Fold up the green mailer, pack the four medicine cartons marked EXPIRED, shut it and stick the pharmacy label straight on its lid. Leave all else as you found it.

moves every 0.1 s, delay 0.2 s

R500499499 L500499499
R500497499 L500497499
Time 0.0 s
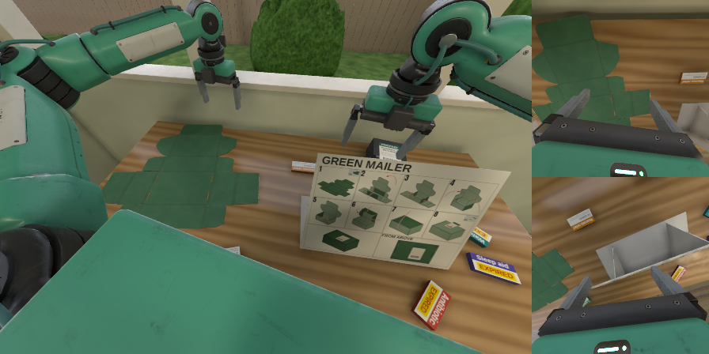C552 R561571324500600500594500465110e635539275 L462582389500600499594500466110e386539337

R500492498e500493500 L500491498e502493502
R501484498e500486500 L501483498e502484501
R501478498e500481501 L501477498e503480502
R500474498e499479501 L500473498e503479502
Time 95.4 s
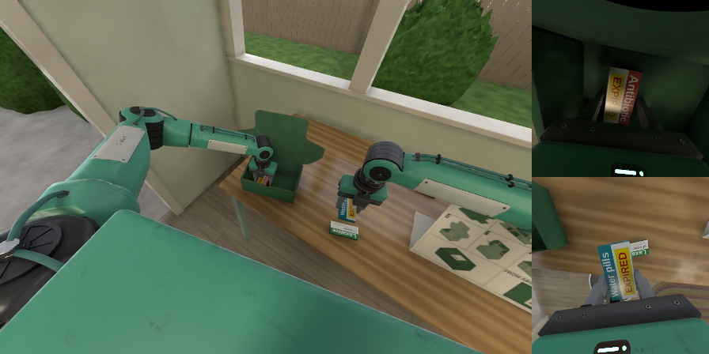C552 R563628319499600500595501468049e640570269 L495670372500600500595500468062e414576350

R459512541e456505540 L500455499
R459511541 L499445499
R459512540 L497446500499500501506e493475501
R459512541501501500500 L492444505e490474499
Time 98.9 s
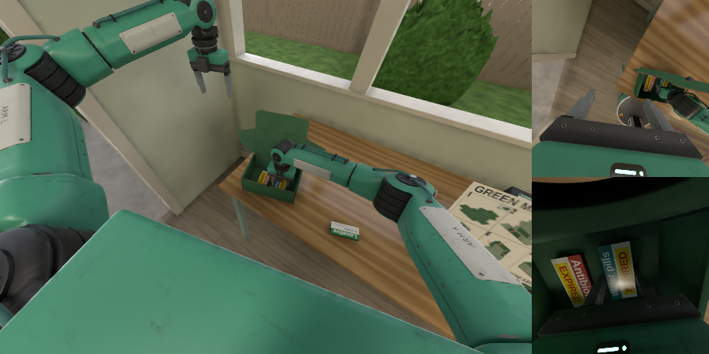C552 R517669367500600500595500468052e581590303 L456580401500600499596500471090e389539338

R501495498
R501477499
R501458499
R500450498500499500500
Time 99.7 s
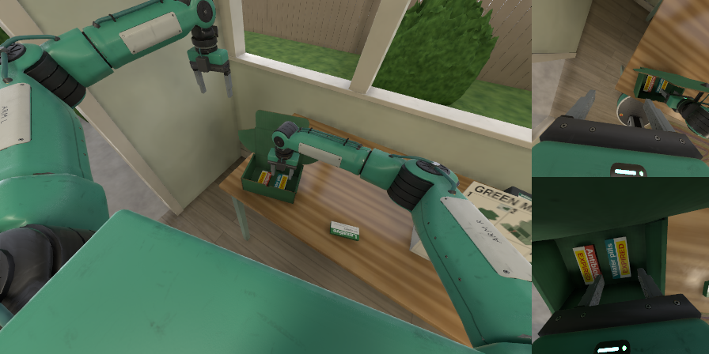C552 R518645366500600501597500474065e587579305 L456580401500600499596500471090e389539338

R516481481499473500503
R517483479500471500500
R517484479500471500503
R516484479499470500500e521487493
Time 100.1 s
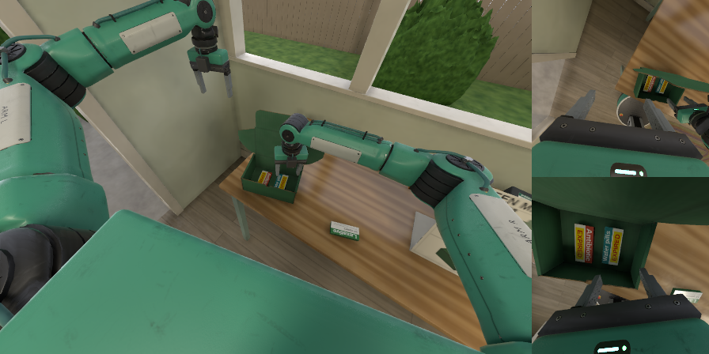C552 R524636358500600501599500513070e598574302 L456580401500600499596500471090e389539338

R516484479499471500503
R517484480500471499500
R517485479499471500503
R517484479499470500500
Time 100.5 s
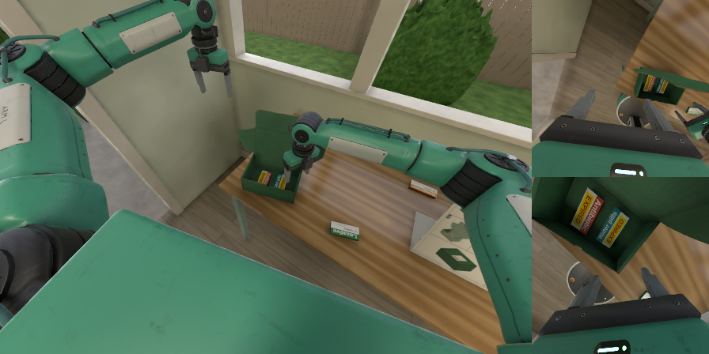C552 R530630351500600501586500550076e606569300 L456579401500600499596500471090e389539338

R517484479500470500503
R516484479500471500500
R517483479499470500503e517488489
R516484480499471499500e518487488
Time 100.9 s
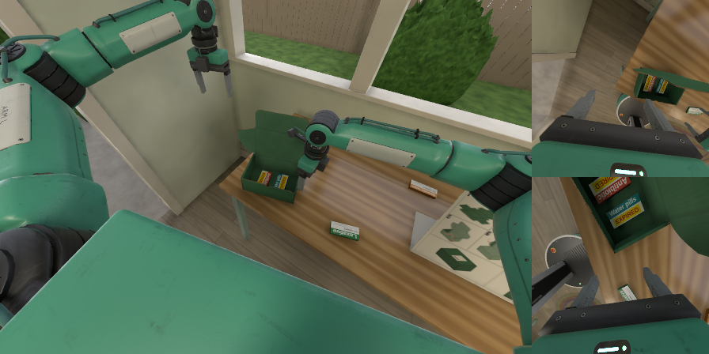C552 R537624342499600501555500583082e615566295 L455579401500600499596500471090e389539338

R517484479500471500503e517489487
R517484479500470500500
R516485480499471500503
R514487483499476500500
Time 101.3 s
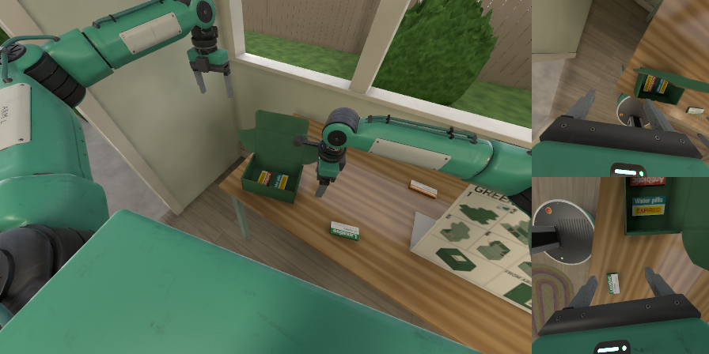C552 R544617334500600501514499599088e624560289 L455580401500600499596500471090e389539338

R511490486500481500500
R508492489500485500500
R507493491500488500500
R505495494500493500500
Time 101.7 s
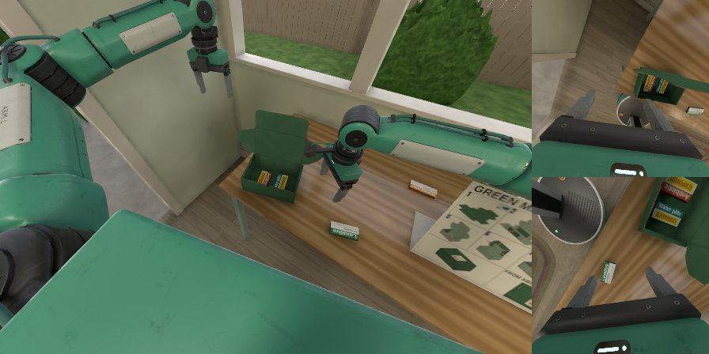C552 R549612327499600501479499598091e630558283 L455580401500600499596500471090e389539338

hold
hold
hold
B501499498
B504495492
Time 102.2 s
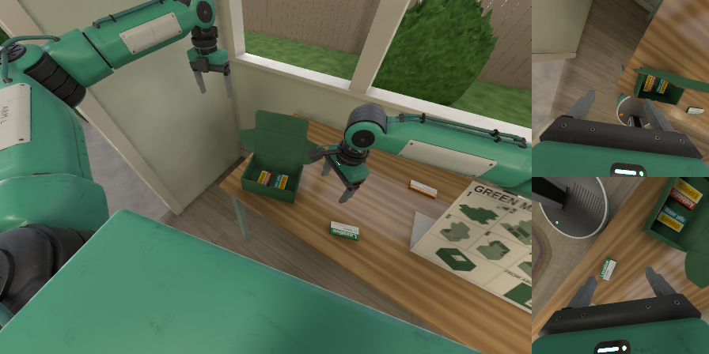C552 R551610325499600500470499595091e632557281 L455580401500600499596500471090e389539338

B509489484
R503500499500500500500 B515483475
B519478466
B523473458
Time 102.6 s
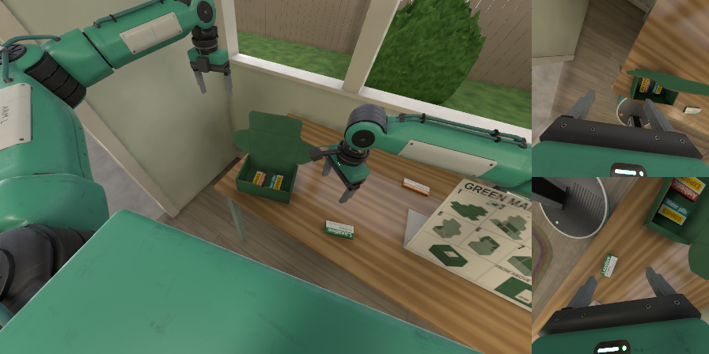C552 R551610326500600500470500595091e634557281 L456580402500600500596499471090e390539339

B527468451
B530463444
B533459438
B536455432
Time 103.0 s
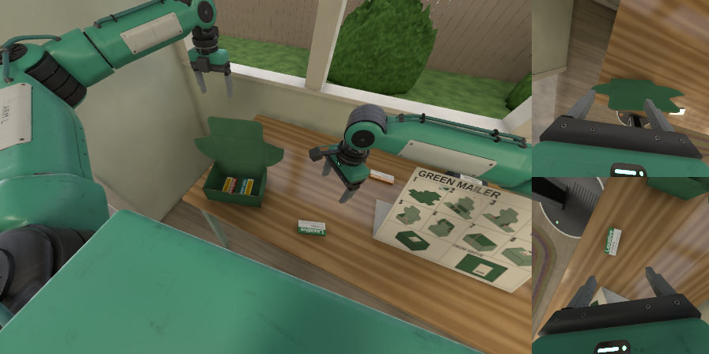C552 R551610325500600500470500595091e629557283 L456580401500600499596500471090e385539335

B538452428
B540449424
B541447422
B542446419
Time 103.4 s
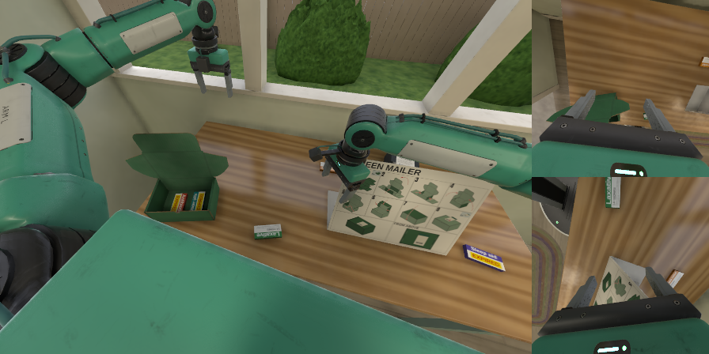C552 R551611325500600500470500595091e627557283 L456580401500600499596500471090e383539334

B542446419
B542446420
B541447421
B540449423
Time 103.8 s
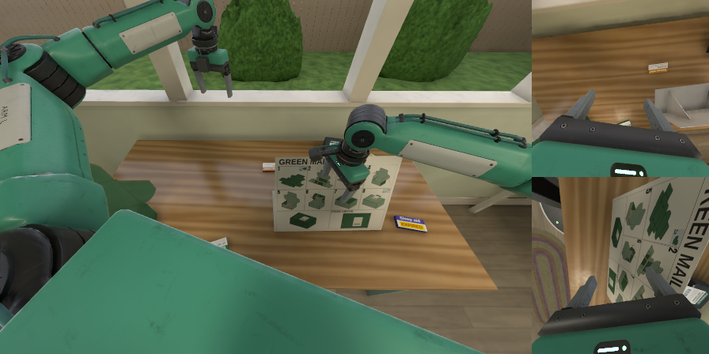C552 R551610325500600500470500595091e626557283 L456580401500600499596500471090e381539333

B539451426
B537453429
B534457435
B531461442
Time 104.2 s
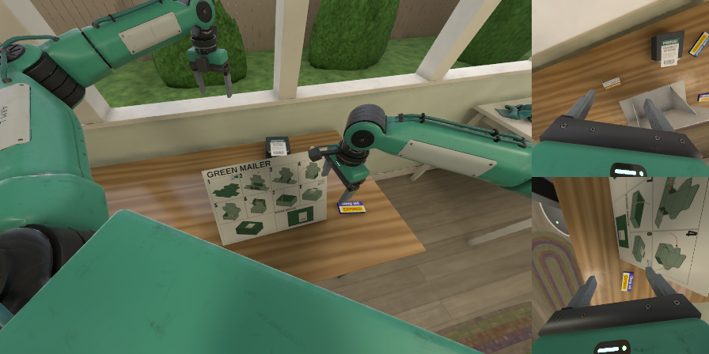C552 R550610325500600500470500595091e627557283 L455580401500600499596500471090e382539334

B528465448
B524471455
B521476461
B516481471
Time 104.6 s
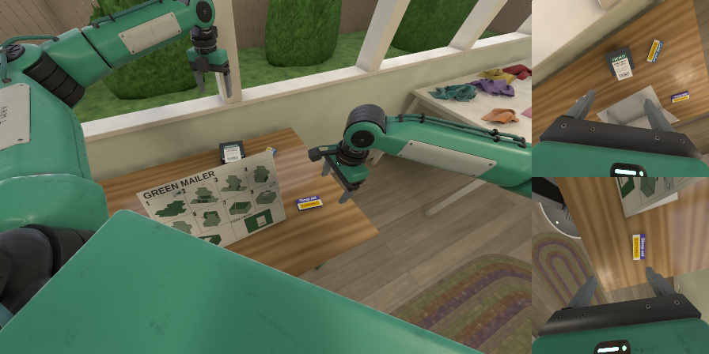C552 R550610325500600500470500595091e628557282 L455579401500600499596500471090e383539335

B511487480
B507493488
hold
hold
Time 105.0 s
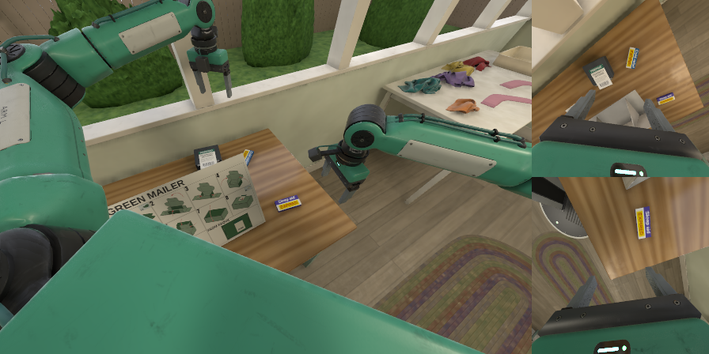C552 R550611325499600500470500595091e630557281 L455579401500600499596500471090e386539337

hold
R501500499
hold
hold
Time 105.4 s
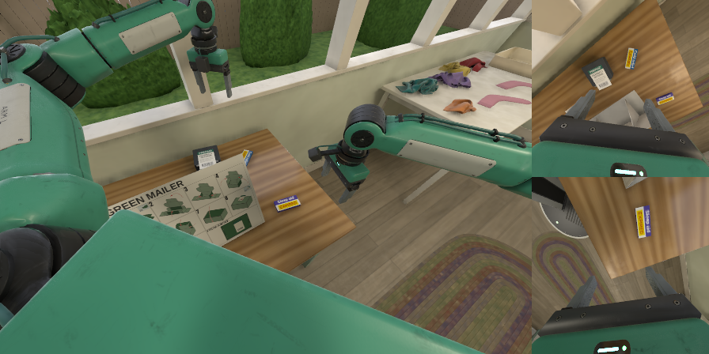C552 R551610325500600500470500595091e632557281 L455580401500600499596500471090e389539338

hold
hold
R488520508 L505523501
R476542517 L511548503
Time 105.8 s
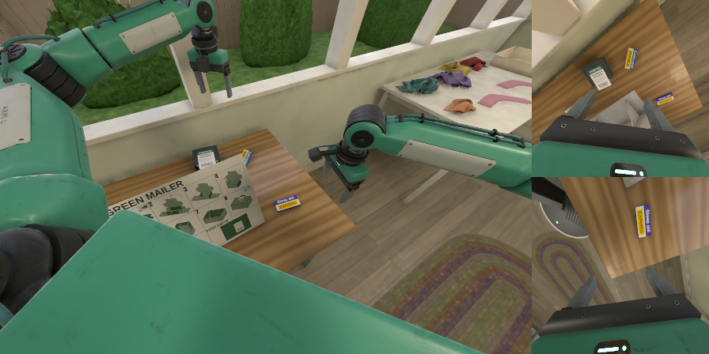C552 R550611325500600500470500595091e632557281 L455580401500600499596500471090e389539338

R470551522 L513560506
R470550522500499500500 L512558506e510518508
R471550520 L512556503e511518508
R471549519 L512554502e515520510
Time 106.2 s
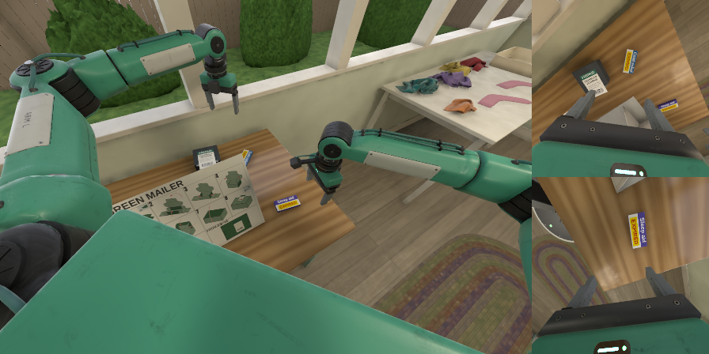C552 R540628333500600500470500595091e623565288 L460600403500600499596500471090e391546340

R471549520e465527516 L513555503501499500500e517522510
R473545519e466524513 L513555505e518524510
R483527512 L512556505e521524510
R494509503 L512555504
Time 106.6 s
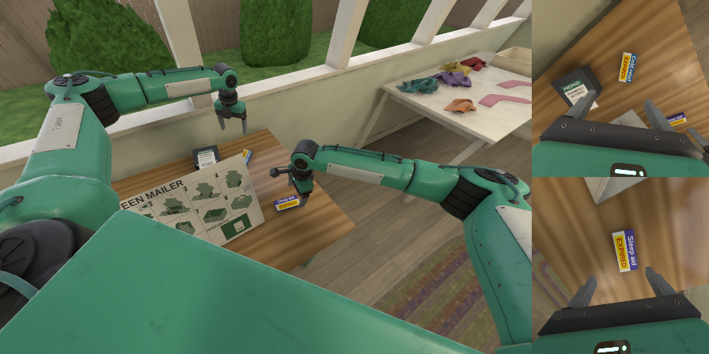C552 R528650342500600499469501595091e608577297 L465625406499600499596500472090e396554344

L511547502
L509537502
L506528502
L505520501
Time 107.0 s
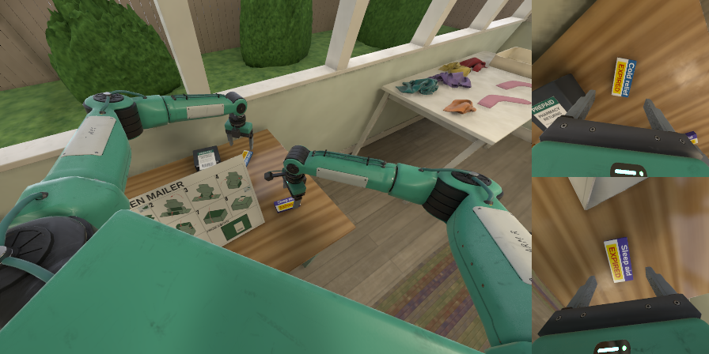C552 R525656344500600500470500595091e603582298 L469649408499600499596500472090e403565347

L503510500
hold
hold
hold
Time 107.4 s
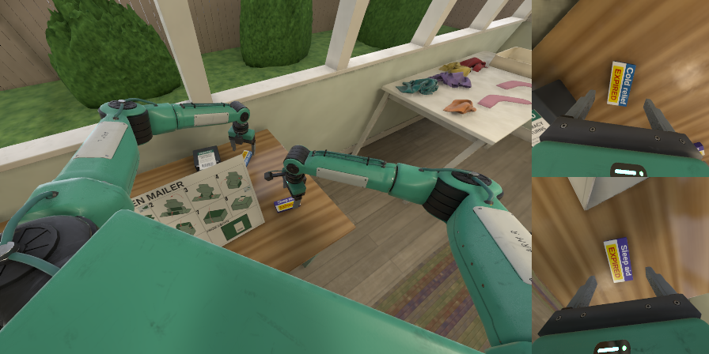C552 R525656344500600500470500595091e603581298 L471657408500600500596500472090e407571348

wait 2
R501500499
R502499498 L501498500
hold
R501499499
hold
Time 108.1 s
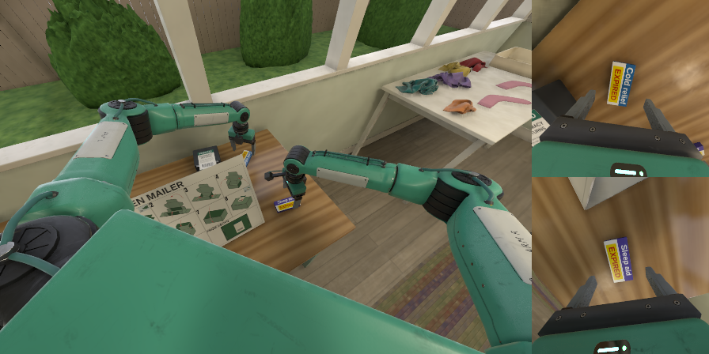C552 R525656344500600500469500595091e603581298 L471657409500600500596500472090e408570348

hold
R499518499500500500497 L499518499500500500497e509507503
R498535499 L499535499
R499535499500499500497 L500535500500500500497
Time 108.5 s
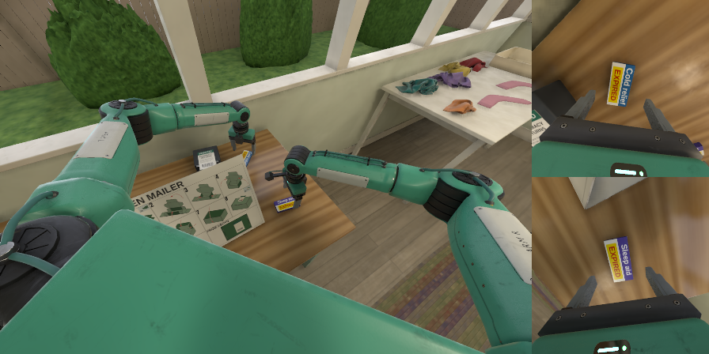C552 R525656345500600500470500595091e603581298 L471658409500600500596500472090e408570348

R500525500 L500525500500500500497
R501513498501500501497 L500512498501500500497
L501502497501500500497
R501499498500500500497 L500498499500500500497
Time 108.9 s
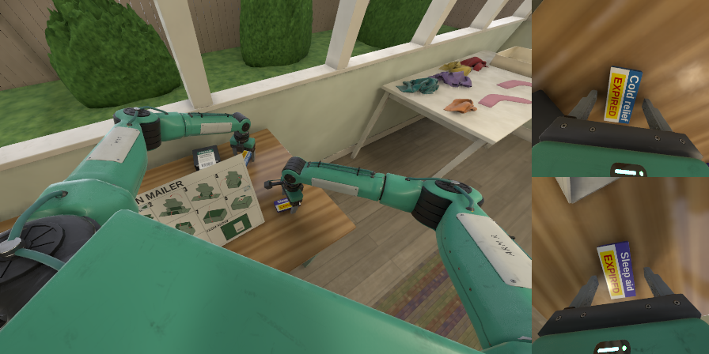C552 R525669344500600500469500595082e600589297 L471671409500600499596500472083e412576348

L500498499500500500497
R500500500500500500497 L500499499500500500497
L501498499500500500497
R501499498500500500497 L501498499500500500497
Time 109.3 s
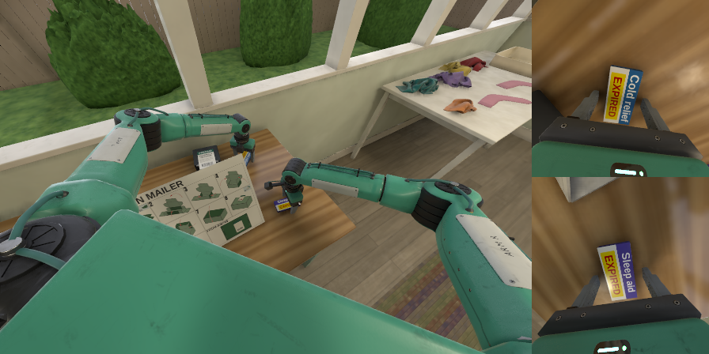C552 R525670344500600500469500595076e600589297 L471671409500600499596500472077e412577348

R501499498 L500498499501500500497
R501499499500500500497 L500499499501500501497
R500499499 L500499499500500501497
R500499499501500500497 L501499498500500500497
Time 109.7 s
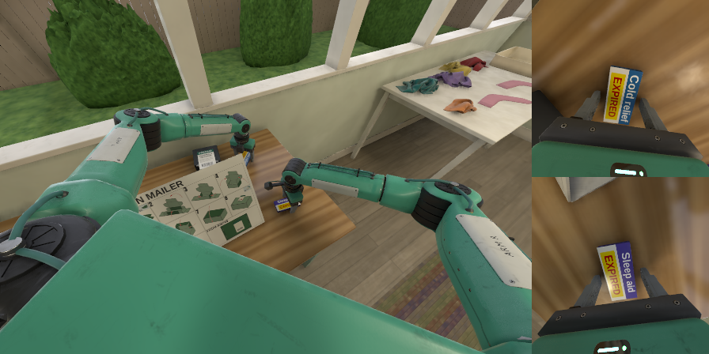C552 R525670344500600500469500595070e600589297 L470671409500600500596500472071e412577348

L501498498500500500497
L500498499500500500497
R501499499500500500497 L500498499500500500497
L501499499500500500497
